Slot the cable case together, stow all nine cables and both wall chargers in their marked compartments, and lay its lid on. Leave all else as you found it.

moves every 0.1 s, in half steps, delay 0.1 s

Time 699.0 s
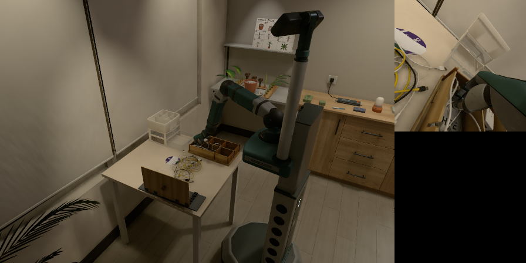C530 R504771670502600507428497569000t516543625i525551626m507547625e547637625

hold
hold
Ri497491497
hold
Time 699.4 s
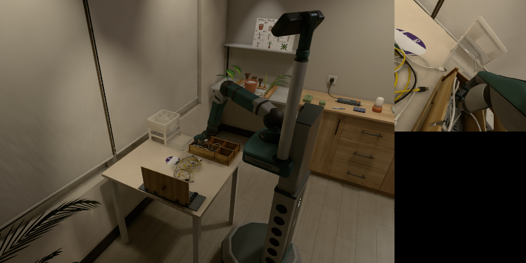C530 R504771670502600508428496570000t516542625i525551626m507547625e547638625

Rt501517493
R505512499t501509496i499499499m500501498
R506512497t500494499i500510501m500514501
R507512495t500485500i500518500m501520501
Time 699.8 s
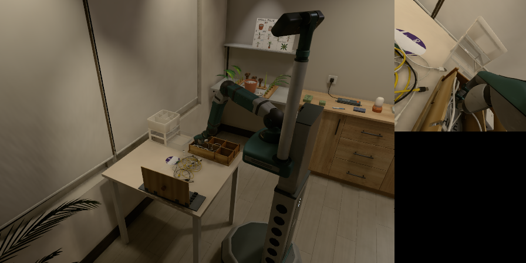C530 R504771670502600508428496570000t516542624i524552625m507550624e547637625

R510512494t499480501i500515500m500520502
R512510495t500485500i501514500m499513500
R511506497498502499500i500519501m499506500
R508504498t500498500i500518501
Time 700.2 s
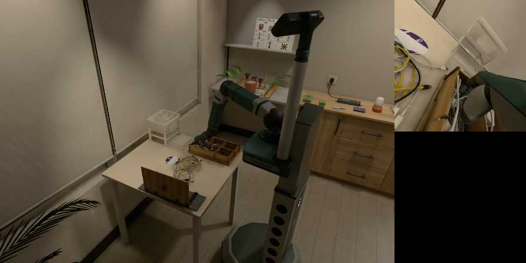C530 R505772668502600508428496570029t515523624i523564623m506570625e547637625

R508502498i500517501
R508498498i500512501
R508492498i500506501
R506482497t500503500i500506501m500499500
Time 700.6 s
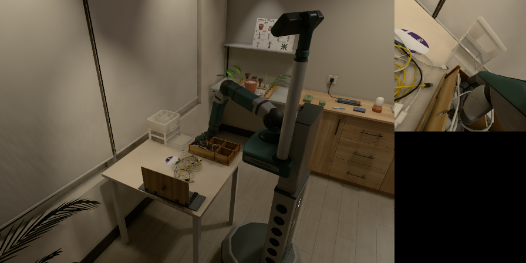C530 R506771667502600507429496570038t515523625i523580624m506570625e547636625

R507472495t500508498i500497500m500497499
R508464493t501514497i500492500m500494498
R508460493t501515496i500489500m500493498
R506454494t499492501i500497500m500503501
